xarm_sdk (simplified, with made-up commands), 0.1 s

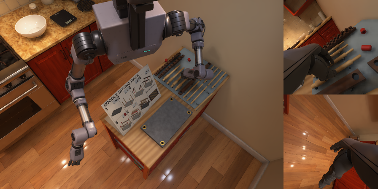R 299 -494 46, -40 -46 -79, 91 -8 -41, 96, tips 15 -12 123, 26 105 124, 5 106 125, -16 106 122, -40 102 103. L 42 420 61, -13 -6 -99, 90 42 -14, 21, tips 15 -29 125, 22 -65 125, 5 -65 125, -11 -40 66, -27 -37 60. Base. Camera 688 -205 1204, -47 19 -86, 36 93 0
right.set_servo_cartesian([299.5, -494.4, 45.6, -152.8, 27.0, 97.9])
right.set_gripper_position(850)
right.move_thumb(15.0, -12.0, 123.1)
right.move_index(25.9, 105.4, 124.4)
right.move_middle(5.0, 106.3, 125.3)
right.move_ring(-16.1, 106.2, 121.7)
right.move_little(-39.7, 102.0, 103.2)
left.set_servo_cartesian([41.8, 420.2, 60.6, -172.0, 0.1, 115.1])
left.set_gripper_position(188)
left.move_thumb(15.3, -28.6, 124.5)
left.move_index(22.0, -64.6, 125.2)
left.move_middle(5.0, -65.0, 125.4)
left.move_ring(-11.3, -39.7, 65.7)
left.move_little(-27.0, -37.2, 59.6)
base.move(0.0, 0.0, 0.0)

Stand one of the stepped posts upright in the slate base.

right.set_servo_cartesian([299.4, -494.6, 45.6, -152.8, 27.0, 97.9])
left.set_servo_cartesian([41.8, 420.1, 56.6, -172.0, 0.0, 115.2])
left.set_gripper_position(191)
left.move_thumb(15.2, -28.1, 124.6)
left.move_index(22.0, -64.5, 125.5)
left.move_middle(5.0, -65.1, 125.4)
left.move_ring(-11.3, -39.7, 65.6)
left.move_little(-26.6, -37.2, 60.2)
base.move(0.2, -0.2, 0.0)
